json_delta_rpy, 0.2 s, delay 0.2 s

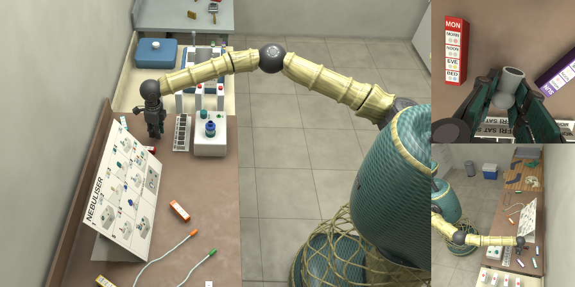R 1003 -186 49, 1 1 -100, -7 -100 -1, 25. Base. Camera 574 826 1192, 11 -65 -75, -98 -19 2

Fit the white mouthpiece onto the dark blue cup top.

{"arm": {"position": {"x": -18.0, "y": -0.5, "z": 26.7}, "rotation": {"roll": -0.5, "pitch": -0.3, "yaw": 18.4}, "grip": 0.14}}
